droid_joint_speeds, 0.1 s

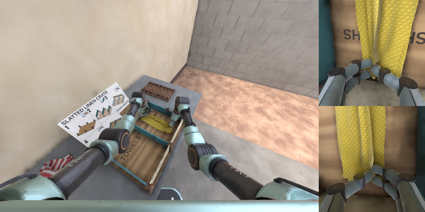R joints 33 -11 60 3 -98 38, 561 -90 36, -9 21 -97, 85 -49 -19, 0, tips 0 -7 143, 12 8 145, -12 7 145. L joints 45 -11 41 -4 -76 -22, 661 110 37, 16 -9 -98, -85 49 -18, 0, tips 0 8 143, 12 -8 145, -12 -9 145. Torso joints 752. Base. Head 0 48. Camera 131 0 732, 67 0 -74, 0 -100 0

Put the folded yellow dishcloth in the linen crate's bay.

[0.00, 0.00, 0.00, 0.00, 0.00, 0.00, 0.83, 0.000, 0.000, 0.000, 0.000, 0.010, 0.005, 0.000, 0.009, 0.004, 0.00, 0.00, 0.00, 0.00, 0.00, 0.00, 0.83, 0.000, 0.000, 0.000, 0.000, -0.010, 0.000, 0.000, 0.000, 0.000, 0.000, 0.000, 0.000, 0.00, 0.00, 0.00]
